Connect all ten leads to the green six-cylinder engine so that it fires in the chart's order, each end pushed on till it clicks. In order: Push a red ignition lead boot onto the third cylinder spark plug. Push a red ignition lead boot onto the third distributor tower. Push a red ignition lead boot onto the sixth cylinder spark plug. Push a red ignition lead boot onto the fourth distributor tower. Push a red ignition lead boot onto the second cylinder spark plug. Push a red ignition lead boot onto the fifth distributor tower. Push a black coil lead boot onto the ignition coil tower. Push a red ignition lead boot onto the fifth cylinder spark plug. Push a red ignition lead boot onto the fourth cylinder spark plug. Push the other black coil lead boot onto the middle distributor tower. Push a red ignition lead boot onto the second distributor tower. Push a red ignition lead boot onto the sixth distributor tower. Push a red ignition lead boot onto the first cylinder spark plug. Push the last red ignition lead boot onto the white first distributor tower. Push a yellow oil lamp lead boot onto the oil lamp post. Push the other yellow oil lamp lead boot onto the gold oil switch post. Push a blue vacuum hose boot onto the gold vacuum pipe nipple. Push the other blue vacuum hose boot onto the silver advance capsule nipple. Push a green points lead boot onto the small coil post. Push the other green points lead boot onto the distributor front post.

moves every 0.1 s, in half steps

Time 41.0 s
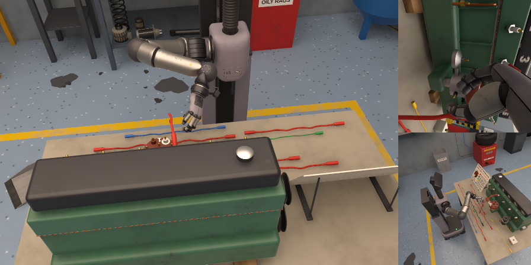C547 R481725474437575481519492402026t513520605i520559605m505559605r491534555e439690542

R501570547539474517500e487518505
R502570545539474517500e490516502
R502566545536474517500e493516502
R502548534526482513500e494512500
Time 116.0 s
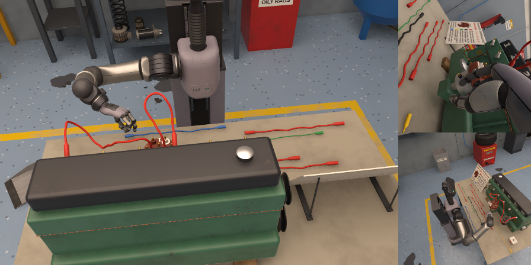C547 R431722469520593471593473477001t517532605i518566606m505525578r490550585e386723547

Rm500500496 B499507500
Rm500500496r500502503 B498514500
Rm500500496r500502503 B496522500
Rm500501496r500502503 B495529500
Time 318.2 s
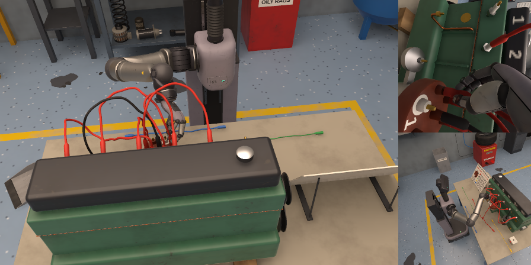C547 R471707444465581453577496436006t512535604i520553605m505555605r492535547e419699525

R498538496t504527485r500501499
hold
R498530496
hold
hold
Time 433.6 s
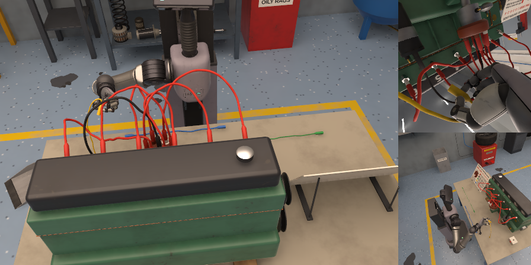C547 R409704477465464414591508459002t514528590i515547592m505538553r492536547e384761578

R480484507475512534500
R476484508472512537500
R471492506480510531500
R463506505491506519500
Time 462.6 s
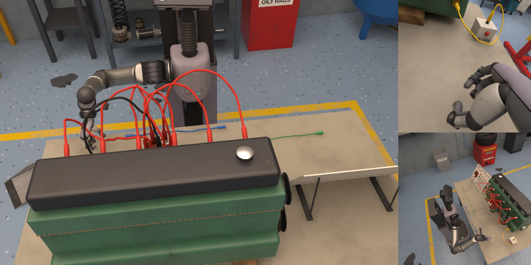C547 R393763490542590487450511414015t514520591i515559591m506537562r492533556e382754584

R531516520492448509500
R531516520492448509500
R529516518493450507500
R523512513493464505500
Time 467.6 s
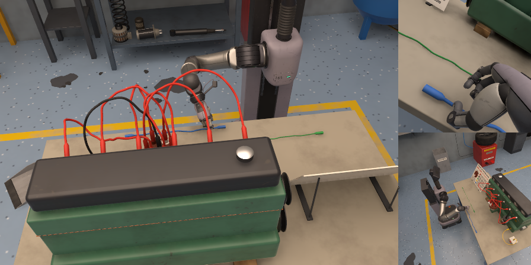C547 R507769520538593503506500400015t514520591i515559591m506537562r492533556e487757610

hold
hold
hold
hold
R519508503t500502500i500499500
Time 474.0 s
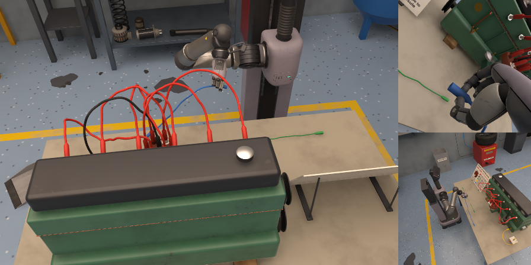C547 R514719518495600504485503401003t514527590i516547592m506538552r492537547e479725576

hold
hold
B501501500
B509507500
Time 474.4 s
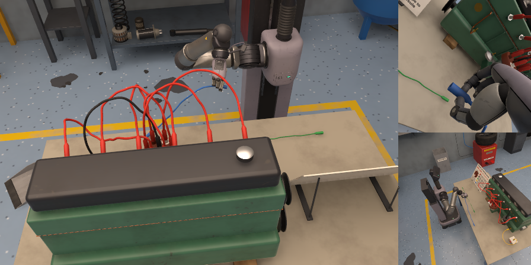C547 R514719517495600504485503401003t514527590i516547592m506538552r492537547e479725576

B520517500
B530525500
B533528501
B527523501
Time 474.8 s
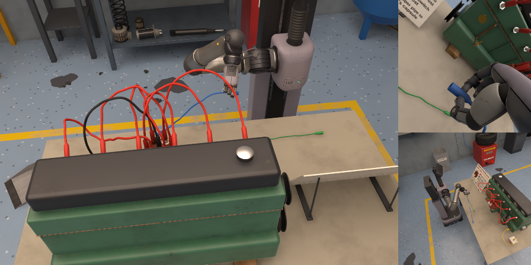C547 R526719506495600504485504401003t514527590i516547592m506538552r492537547e489725566

B515513500
hold
Ri501494497m500500501
hold
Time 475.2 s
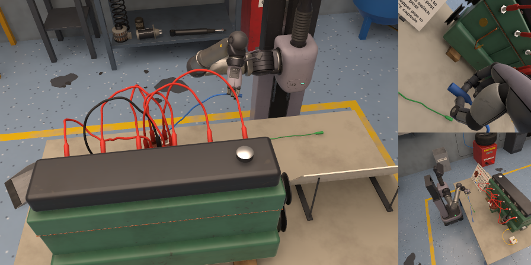C547 R527719505495600504485503401003t514527590i516547592m506538552r492537547e492725563

hold
hold
hold
hold
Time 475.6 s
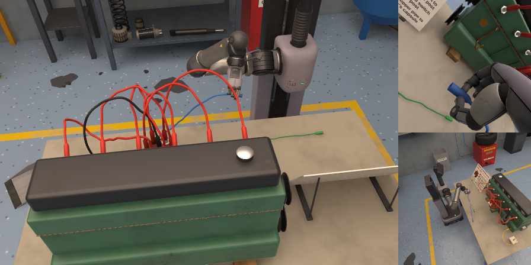C547 R527719504495600504485503401003t514527590i516547592m506538553r492537547e492725563

hold
R504494487498508514500
R503490473496514529500
R505488462495522541500e517450461
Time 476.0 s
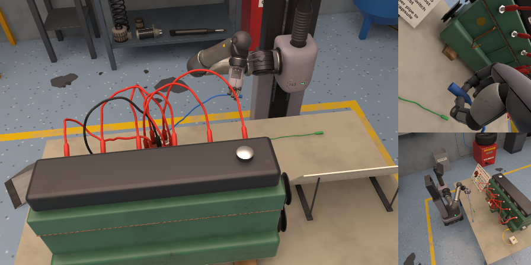C547 R527718502487599504481501402003t514527590i516547592m506538553r492537547e493724561

R505486456495524547500e520436467
R502484456494526548500e521430474
R501484457491526549500e526424480
R501484457489524547500e529428480
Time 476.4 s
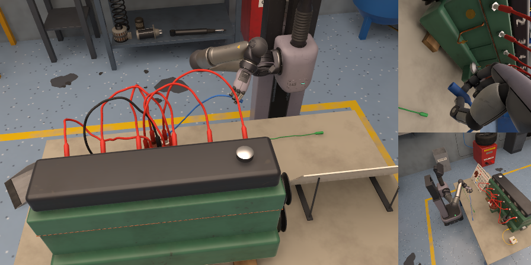C547 R527716495464593504469492405003t514527590i516547592m506538553r492537547e496713556

R501486457488524549500e532430480
R502486456487522547500e536432479
R502488456485522549500e540434477
R502488456484520547500e543436477
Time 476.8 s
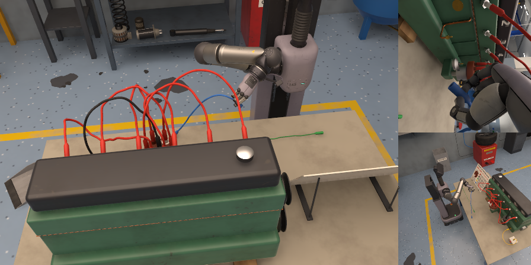C547 R526714489442581504461477411003t515527591i516547592m506538553r492537547e501702552

R502488456482518549500e546440474
R501488457482518549500e548442474
R501488457481516548500e553446472
R501488457480516549500e557448470
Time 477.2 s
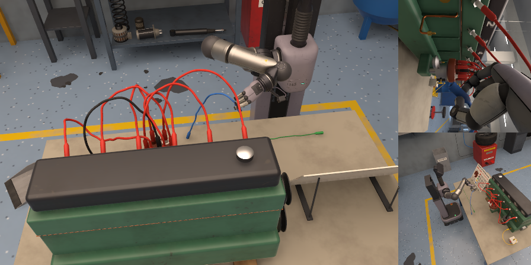C547 R525712483425566504461461417003t515527591i516547592m506538553r492537547e509693548

R502488456478514548500e561450469
R501488455478512548500e564454469
R499490456477510546500e568458467
R499490456475510548500e569464466
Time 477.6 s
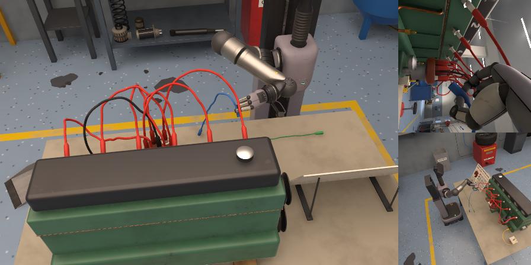C547 R524709475410543504468440426003t515527591i516547592m506538553r492537547e518686543

R499488456475508548500e575466463
R499488456475508548500e579472461
R499488456475506548500t501508496e582478461
R498488458472504548500t500509495i501493496e584486458
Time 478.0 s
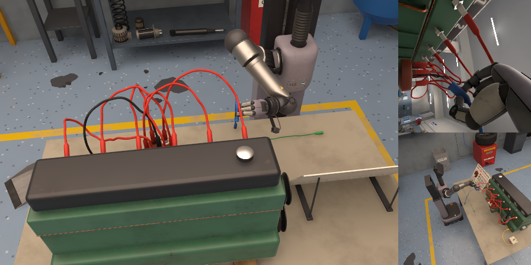C547 R524707469403523504480427435003t516527591i516547592m506538553r492537547e530681537

R498490458475502548500t501511495i502491495e584492458
R497492459482500540500t500509496i501493496e580498459
R497496459492500533500t500510496i501491495e571502464
R493502461506500517500t500511495i501489494e558500477
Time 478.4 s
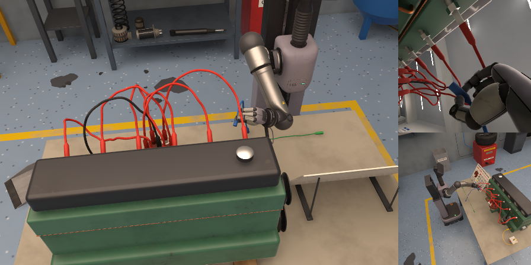C547 R523705461400499504499418443002t516528590i515547592m506538553r492537547e543680531

R491510462523502502500t501513494i503488493e548496489
R487516464536504490500t501514493i503487492e544490499
R487520464543504482500e531488504
R486520465546504479500i503486491
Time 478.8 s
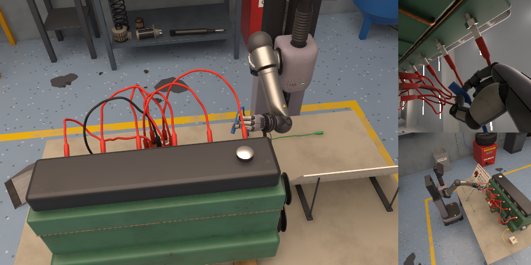C547 R521708456400500506496427432002t516528590i515547592m506538553r492537547e550679529

R487522464548502477500
R486522465548500477500
R486522465548500477500t500512493i502488492
R486522465548498477500t500514493i503486491
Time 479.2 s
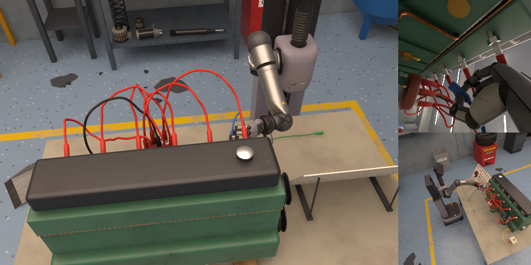C547 R518712450401512509486451414002t516528590i517547592m506538553r492537547e549679530

R487522464548498477500
R486522462548496477500t500512494i501488492
R484522464548496477500t501513494i503487492e473516491
R484520464548494474500t501513493i503486491
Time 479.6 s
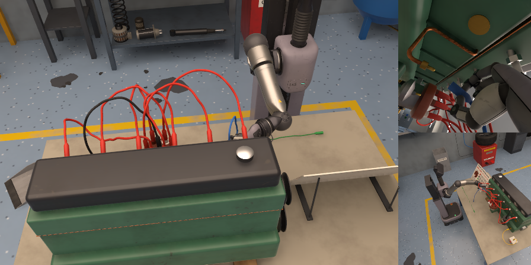C547 R516716444403521512483473405002t515528590i516547592m506538553r492537547e547681529

R486520465544494475500t501509496i502490494
R490514475533494481500t500506498i501493497m500500499
hold
Ri501493496
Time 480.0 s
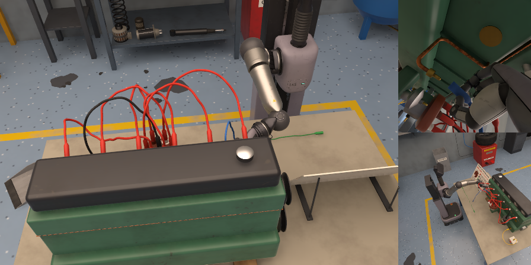C547 R514719440405529515483495402003t516527591i515548593m506538552r492537547e544683527

hold
hold
hold
hold
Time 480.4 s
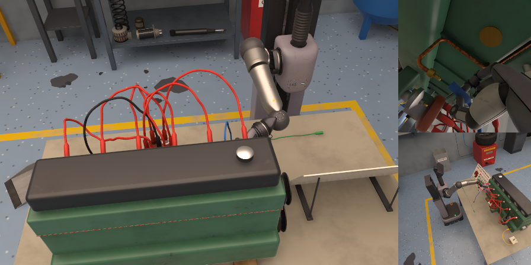C547 R514719440405529514484496401003t516527591i515548592m506538552r492537547e543684527

Rm500500501
R502496504
hold
hold
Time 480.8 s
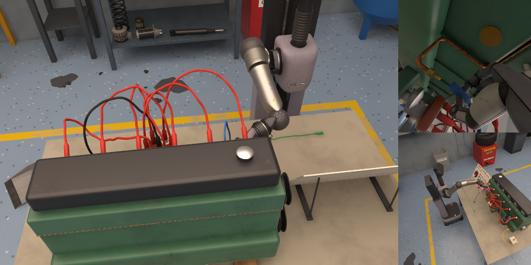C547 R514719440405529514484496401003t515527591i515548592m506538553r492537547e543683527

hold
hold
hold
Rt499507496
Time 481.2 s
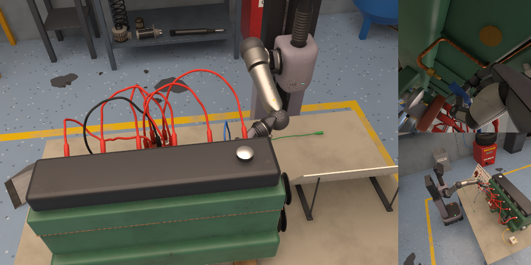C547 R514719440405529514484496401003t515527591i515547592m506538553r492537547e543683527

hold
R503500503506500503500
R504506501520500508500
R506510500530500511500t500508497
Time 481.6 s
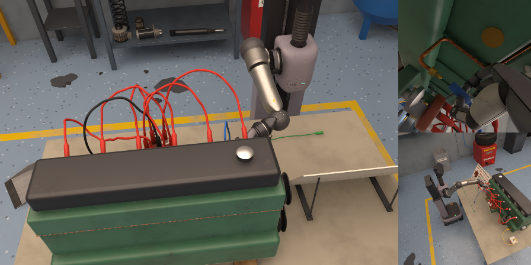C547 R514719440405527516484500401003t515527590i515547592m506538553r492537547e544684527

R504514498530500511500i502492496
R504514498522500509500
R503514500
R503516503
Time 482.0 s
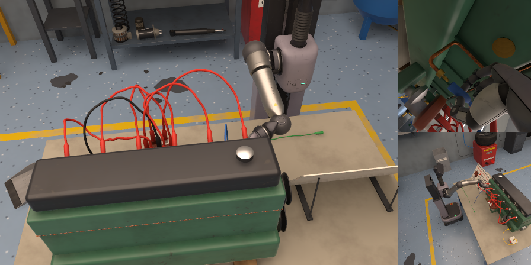C547 R514722440404520519483511402003t515527590i517548592m506538553r492537547e546685524

R503516503
R503516503
R501516501
R501518501t500509496i500491494
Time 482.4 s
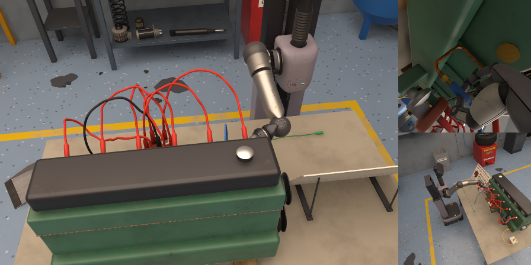C547 R514724440404520519483511402003t515528590i517548592m506538553r492537547e546686524

R503518503t501510495i501489493
R503520503t501512494i502488492
R501522501t502513493i503487491e494510495
R500522500t502515492i503485490
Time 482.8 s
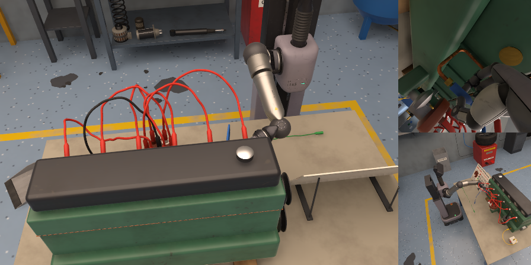C547 R514726440404520518483510402002t513528590i515548592m506538553r492537547e546687523

R499520501t503515492
hold
hold
hold
R501506501
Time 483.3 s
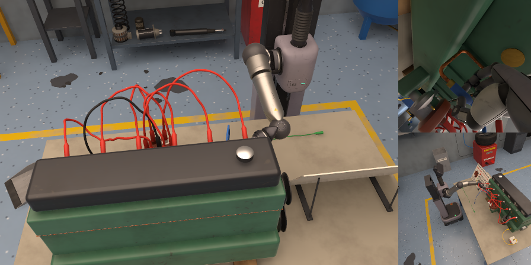C547 R514727440404520518483510402002t513528589i516548592m506538553r492537547e545687523

R501500501
R501494501
R501490501
R501490501
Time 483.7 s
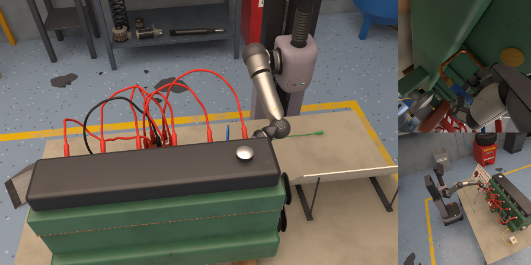C547 R514726440404520519483511402002t514528589i516547592m506538553r492537547e545687523

hold
hold
hold
Rt501511495i502488493
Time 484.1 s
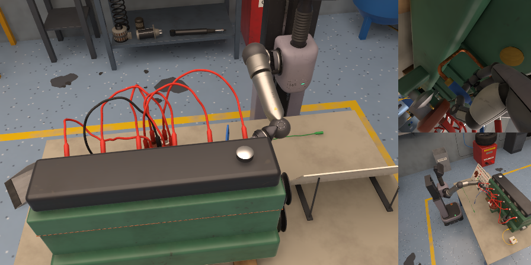C547 R514726440404520519483511402002t516528590i516547592m506538553r492537547e546687523

Rt500504499i500496498
Rt500499500i500501500
Rt499498500i500502500
Rt499497499i500503499
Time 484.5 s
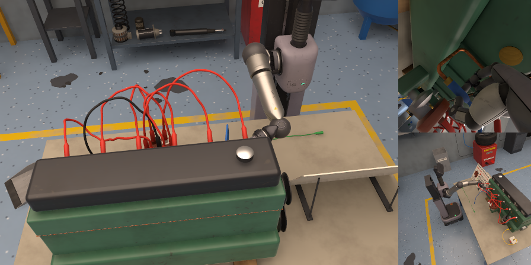C547 R514725440404520519483511402005t516526590i515549592m506538553r492537547e546687523

Rt499496499i500504499
Rt498491501i499510500m500499504r500499504
Rt499494501m500500505
Rt499498501i499506500m500500505r500499504
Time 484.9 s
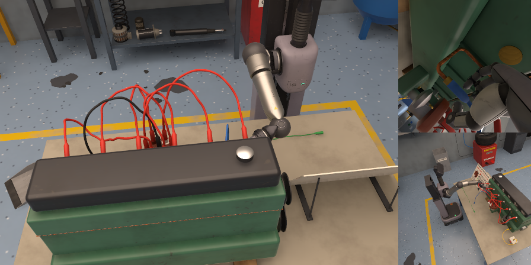C547 R514725440404520519483511402017t514518591i515558592m506537557r492536550e546687523

Rm500500505r500499504
Rm500499504r500499504
Rm500499503r500499504
Rm500500502
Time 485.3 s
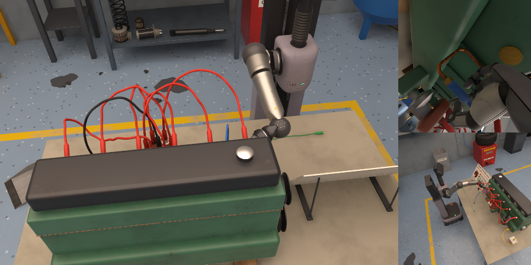C547 R514725440404520519483511402016t514520591i514559591m506536561r492534555e546687523

R504496501
R507494501
R518490498
R531486499
R548484501500500497500
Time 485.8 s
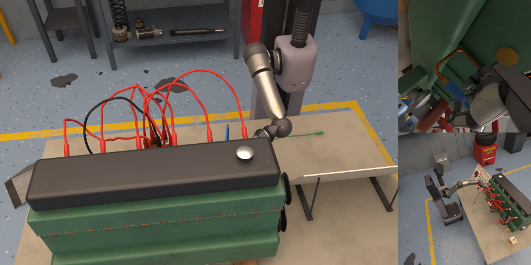C547 R516725440404520519483511402016t514520591i514559591m506537562r492534555e547686523

R560490509501498493500
R571512526501496484500e508484512
R577536546502494474500e493478523
R579562564501492466500e477474531
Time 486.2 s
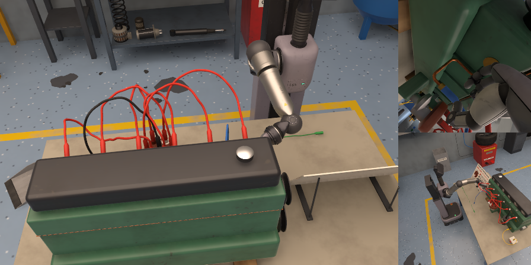C547 R526726442405526517486513402016t514520591i514559591m506537562r492534555e549684525

R580578578500490459500e468474535
R579588586501488455500e461478537
R579592588501486455500e458484535
R579594588502486453500e456490530
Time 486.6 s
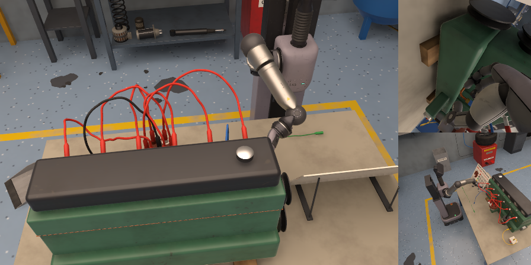C547 R538739454412547511495515401016t514520591i514559591m506537562r492534555e543681530

R576590586501486455500e457496523
R555566564500490467500
R533538538
R515514516
